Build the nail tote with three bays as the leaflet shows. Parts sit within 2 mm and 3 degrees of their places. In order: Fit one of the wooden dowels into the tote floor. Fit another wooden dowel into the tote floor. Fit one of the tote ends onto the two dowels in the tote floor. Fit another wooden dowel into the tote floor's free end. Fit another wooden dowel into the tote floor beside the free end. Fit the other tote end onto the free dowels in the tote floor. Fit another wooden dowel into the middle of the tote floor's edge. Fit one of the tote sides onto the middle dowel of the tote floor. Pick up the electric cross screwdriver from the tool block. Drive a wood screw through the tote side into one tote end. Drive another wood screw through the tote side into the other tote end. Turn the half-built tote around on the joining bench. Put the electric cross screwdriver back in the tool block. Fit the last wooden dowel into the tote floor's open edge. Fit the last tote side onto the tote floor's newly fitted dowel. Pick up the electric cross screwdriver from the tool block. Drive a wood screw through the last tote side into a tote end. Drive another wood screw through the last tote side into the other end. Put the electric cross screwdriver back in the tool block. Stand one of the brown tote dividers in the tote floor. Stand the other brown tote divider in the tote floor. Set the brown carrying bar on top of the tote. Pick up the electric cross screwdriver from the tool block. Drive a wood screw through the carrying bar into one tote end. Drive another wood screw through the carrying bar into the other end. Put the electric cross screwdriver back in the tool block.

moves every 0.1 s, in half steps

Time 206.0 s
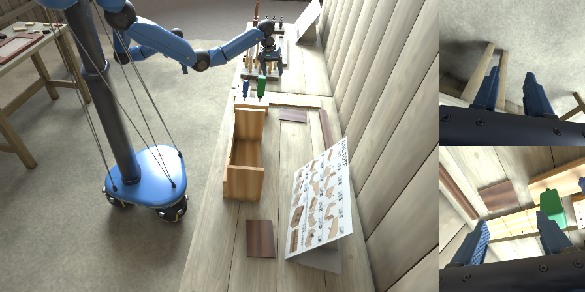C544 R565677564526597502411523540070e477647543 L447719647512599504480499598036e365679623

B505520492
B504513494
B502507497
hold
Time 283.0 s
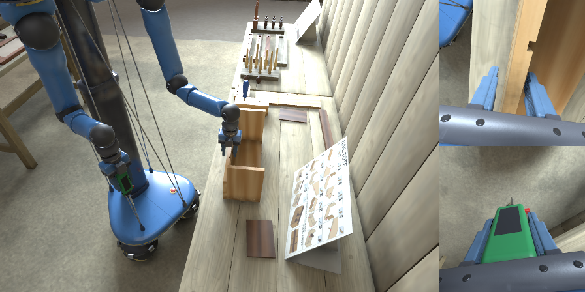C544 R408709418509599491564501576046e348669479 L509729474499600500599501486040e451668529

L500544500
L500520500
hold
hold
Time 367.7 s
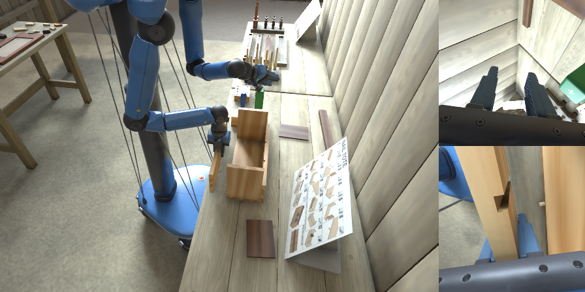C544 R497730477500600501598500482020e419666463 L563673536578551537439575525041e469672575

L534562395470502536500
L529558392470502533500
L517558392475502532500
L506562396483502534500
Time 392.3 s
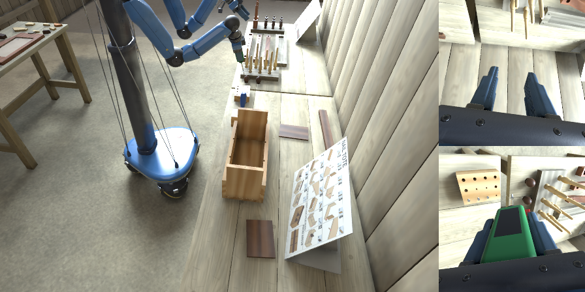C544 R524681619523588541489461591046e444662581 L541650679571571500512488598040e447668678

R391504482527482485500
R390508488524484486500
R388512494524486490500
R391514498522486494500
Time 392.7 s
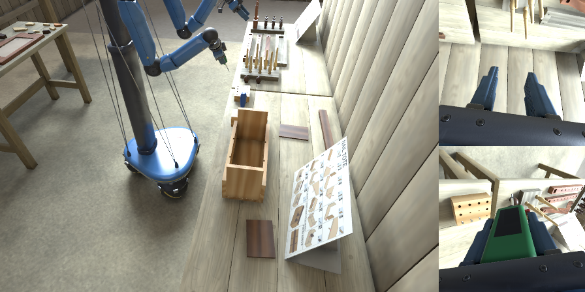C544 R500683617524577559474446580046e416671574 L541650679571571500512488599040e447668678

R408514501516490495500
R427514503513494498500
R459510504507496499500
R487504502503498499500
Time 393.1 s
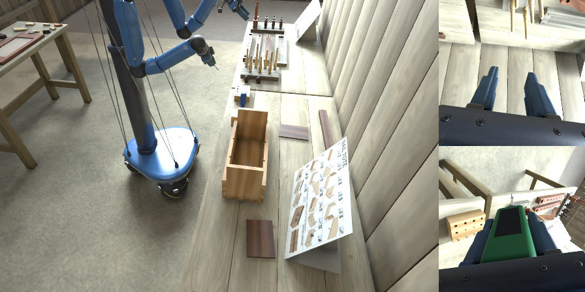C544 R486685617523572566470441575046e399672572 L541650679571571500512488599040e447668678

hold
hold
hold
hold
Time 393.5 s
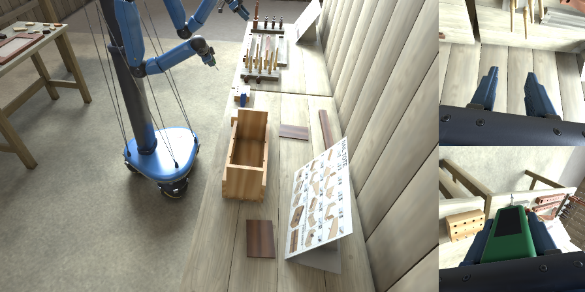C544 R487686617523571566470441575046e399672572 L541650679571571500512488599040e447668678

B501498499
R498498499 B503494496
B506486490
B510477483
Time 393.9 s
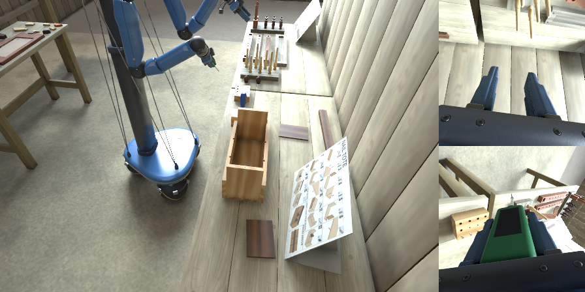C544 R487686612525572565471441576046e398672569 L543650673571571498514488598040e449668675

B514469477
B517462472
B519456468
B521450464
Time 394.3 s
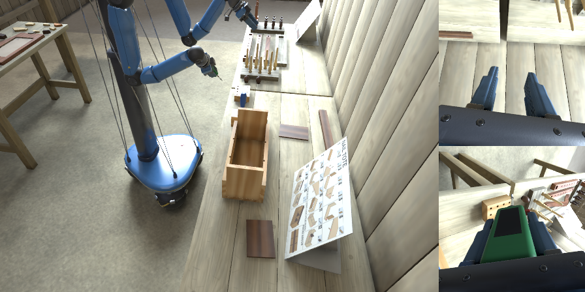C544 R490686584530572563478441578046e397672551 L551650639570571492523488597040e456668653

B523445460
B524442457
B525439456
B526437455
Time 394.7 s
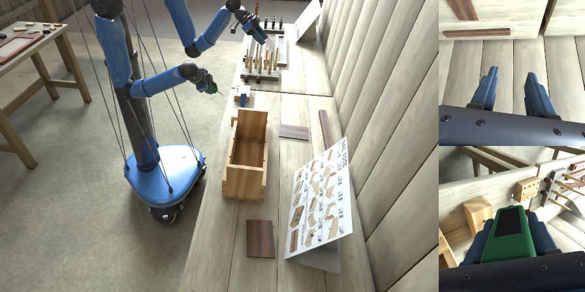C544 R488686544538572558489441580046e393672525 L556650591569571483535488593040e464668618

B526437454
B526438454
B525440455
B524442458
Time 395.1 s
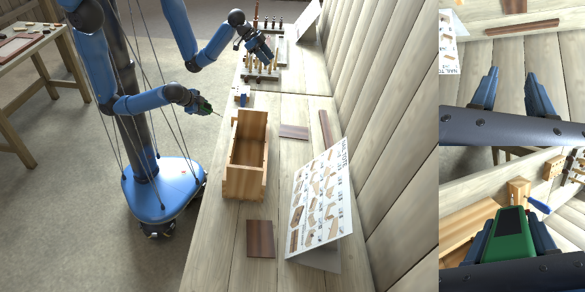C544 R481686502546571553500441580046e384672496 L555650539566571474548487587040e467668578

B523446460
B521451464
B518457468
B515464474
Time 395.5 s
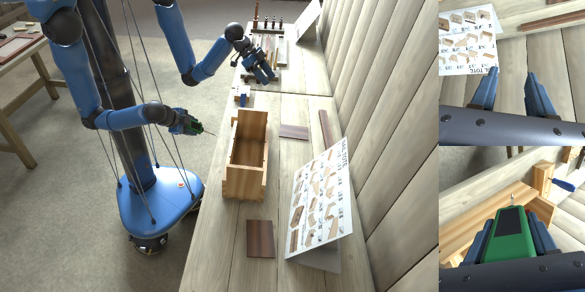C544 R471686470551571548508440580046e374672475 L549650499563571467557487581040e466668547

R500496506500500500500 B513472479
B510479484
B506487490
hold
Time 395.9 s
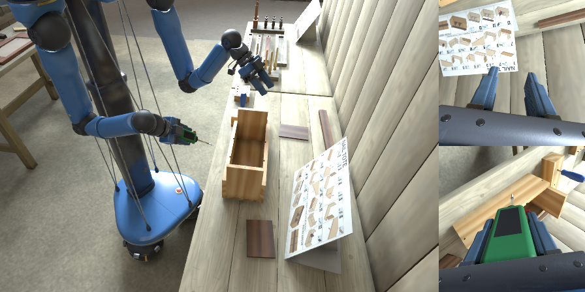C544 R467686459553571546512440579046e368672465 L545650484561571465560487579040e464668533

hold
hold
hold
hold
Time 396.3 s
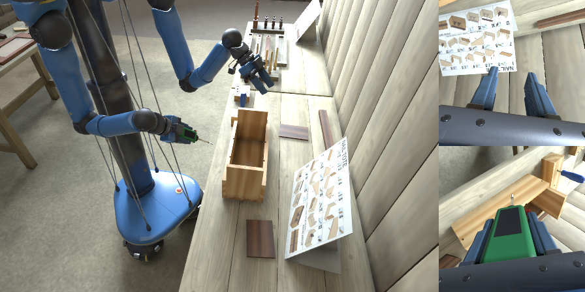C544 R467686461553572545512441580046e368672466 L546650487561571464560488579040e464668533

hold
R498502494512506490500 L487520468498496508505 B500500500
R498508494524512478500 L479542442496492518500
R490514494532516471500 L473558422496488524500
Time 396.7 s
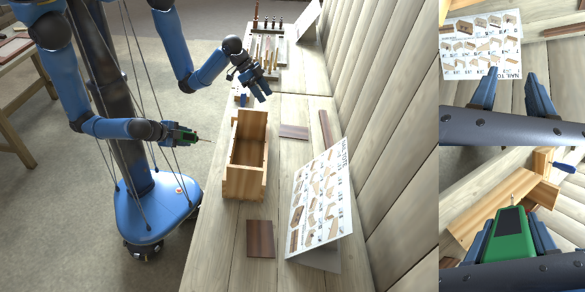C544 R467687459563559550509430571046e364671468 L543656477556575466558494582045e464668531

R482520494535520467500 L470566408496486528500
R472528494539526467500 L468570401499482530500
R464534493539532469500 L468570401499480530500
R456544489537538469500 L468570401503478532500
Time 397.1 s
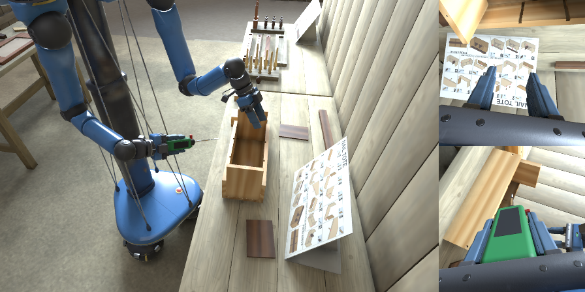C544 R460694457584527547502412547046e353668480 L536672456542586472545507589045e465666522

R452554487536544471500 L468566405505478532500
R448568479534552477500 L466560409509478532500
R445578469532556483500 L465556415513478534500
R453586457532558489500 L463550423517480536500
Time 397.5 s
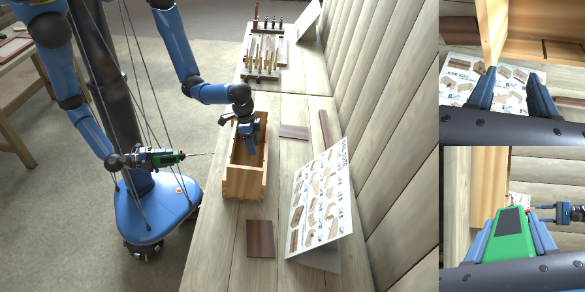C544 R449710452599504513501403522046e346663492 L529685436523596486527507596045e471658507

R469586445532554493500 L461544433519484536500
R493570440530542494500 L461534451519488534500
R517548446526528494500 L468524471514492528500
R537522465516514496500 L482512486508496516500
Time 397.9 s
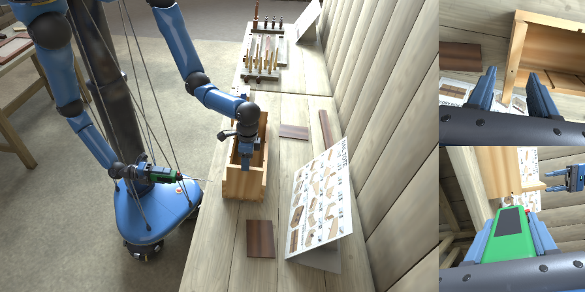C544 R448725440599501485501400501046e348665485 L521692426501600500518500598045e477647493

R546502483506506498500 L494502498
R532494495
hold
hold
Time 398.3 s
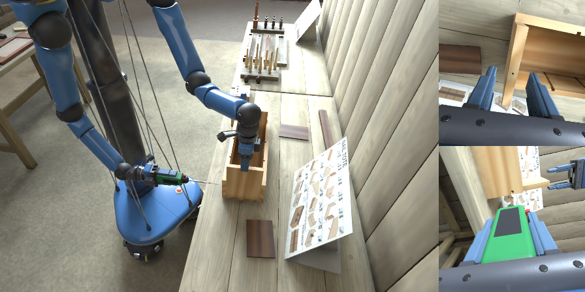C544 R454725438599501483501400500046e349667479 L521692427500600500518500598045e477646492

hold
hold
hold
R508496502500498500500 L500534502500500502500
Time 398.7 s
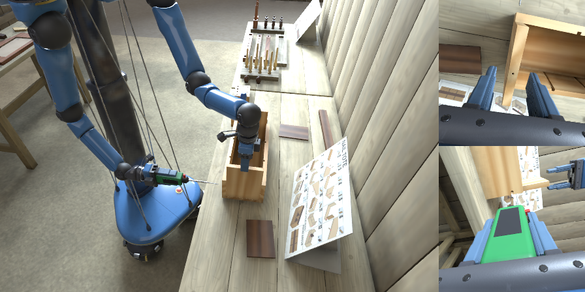C544 R454724438599501483500400500046e349667479 L521693426500600500518500598045e477646493

R516496504 L500570502
R520496502 L500592502
R518498500 L500594500
R518498498 L498576500
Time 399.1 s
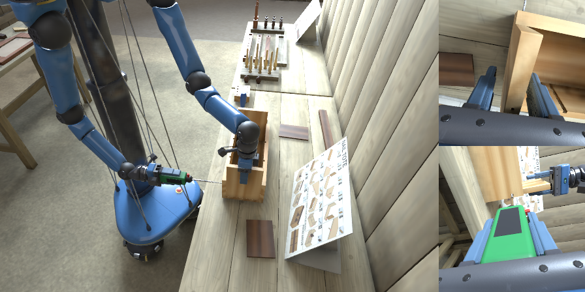C544 R458724439599501484501400500046e350668477 L521713427499600501518499598045e477647493

R518500496 L498548500
R516500498 L498522502
R514500498 L500506502
R510498500
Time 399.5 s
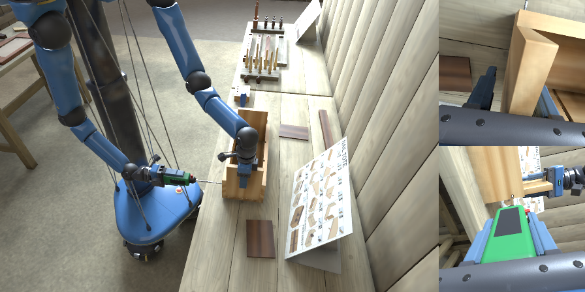C544 R461724438599500484500400500046e352669474 L521717427500600500518500598045e478646493

hold
hold
hold
L500500502500500500460
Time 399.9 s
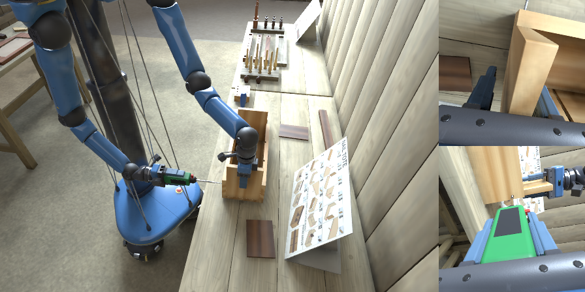C544 R462724438599501484501400500046e352669474 L521717427500600500518500598045e478646493

L500500502500500500460
L498502500500500500460
R500498500
hold
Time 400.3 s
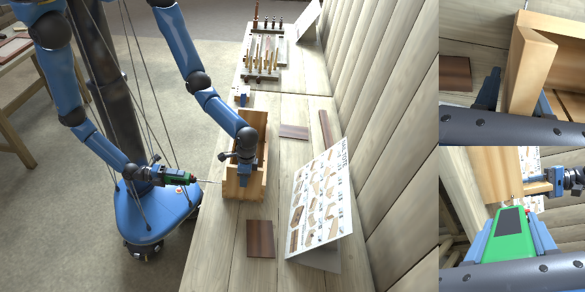C544 R462724438599501484501400500046e352669474 L521717427500600500518500598027e478646493

L500500502500500500466
hold
hold
hold
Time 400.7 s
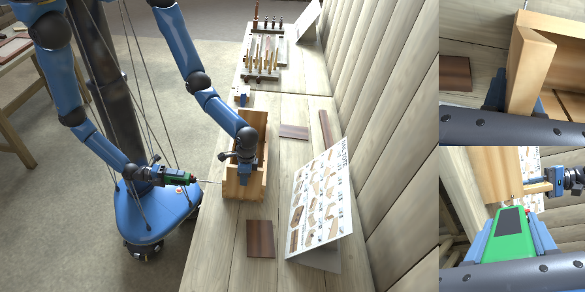C544 R462724438599501484501400500046e352669474 L521717427500600500518500598020e478646493

hold
hold
hold
R506498500 L496506500
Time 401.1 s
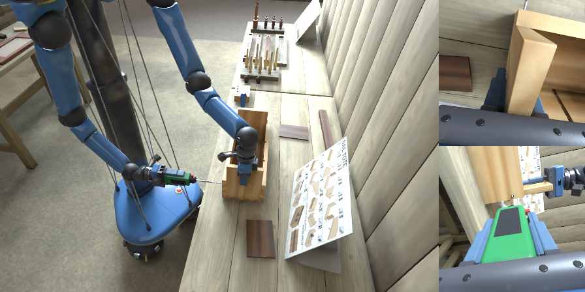C544 R462724438599501484501400500046e352669474 L521717427500600500518500598020e478646493

R512498498 L494510500
R514498498 L492516502
R520498496 L490520502
R526498494
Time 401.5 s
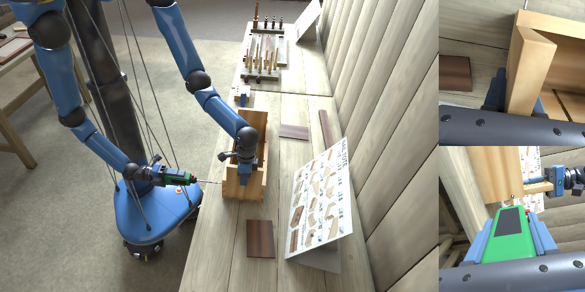C544 R462725438599501484501400500046e353669473 L521717427500600500517500598020e478646492

R532496493
L488522502
R532492491
hold
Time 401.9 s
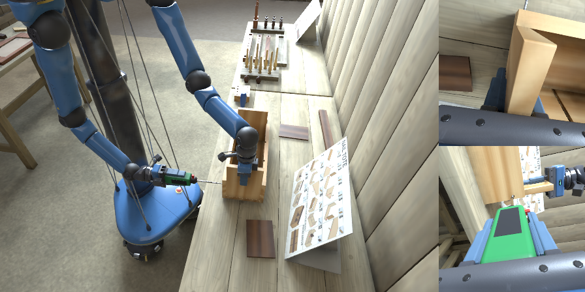C544 R462725438599500483500400500046e354669473 L521717427500600500517500598020e478645492

hold
hold
hold
hold
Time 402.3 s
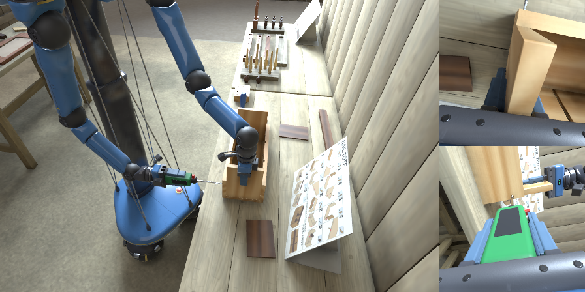C544 R463725438599500483500400500046e354669473 L521717427500600500517500598020e478645492

R532496493
R534496493
hold
R534496493
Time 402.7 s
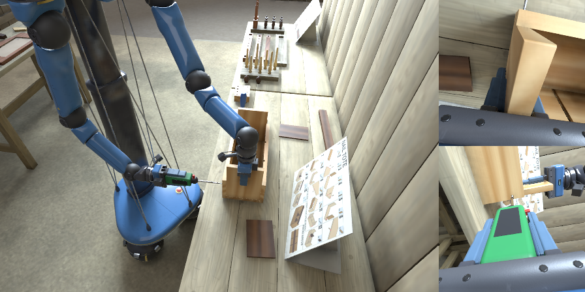C544 R463725438599500483500400500046e354669473 L521717427500600500517500598020e478645492

hold
R534496493
hold
R534496493
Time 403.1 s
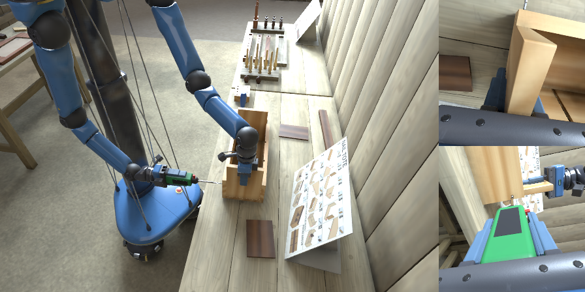C544 R464725438599499483500400500046e355669472 L521717427500600500517500598020e478645492

hold
hold
R534496493
hold
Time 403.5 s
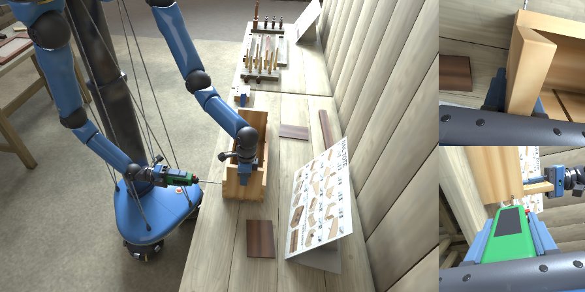C544 R464725437599499483500400501046e355670472 L521717427500600500517500598020e478645492

hold
hold
R534496493
hold
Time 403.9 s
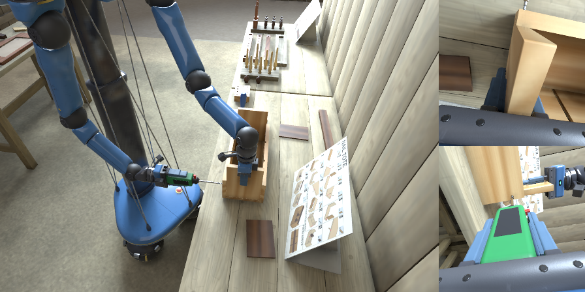C544 R464725437599499483500400501046e355670472 L521717427500600500517500598020e478645492

hold
hold
R532496495
R534496495
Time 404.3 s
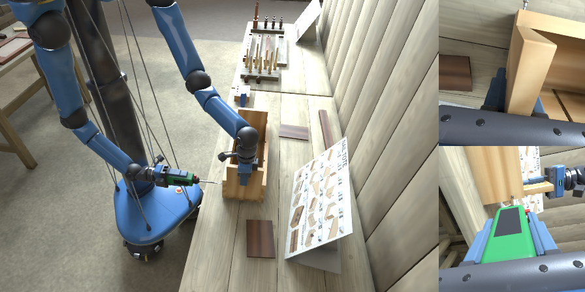C544 R465725437599500483500400501046e355670472 L521717427500600500517500598020e478645492

hold
hold
R532496493
R532496493
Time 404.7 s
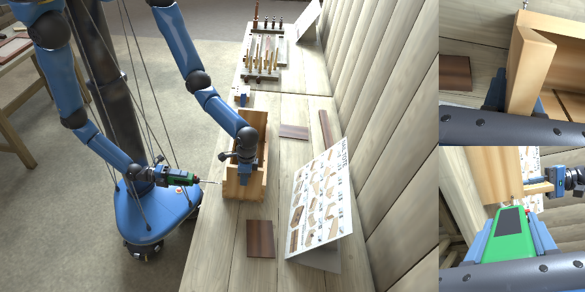C544 R465725437599500483500400501046e355670472 L521717427500600500517500598020e478645492

hold
R534496495
hold
hold
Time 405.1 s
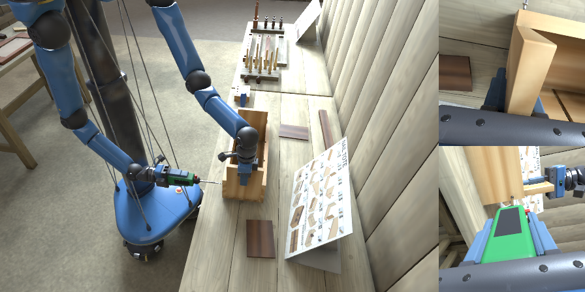C544 R465725437598500483500400501046e356670471 L521717427500600500517500598020e478645492

R534496493
hold
hold
hold
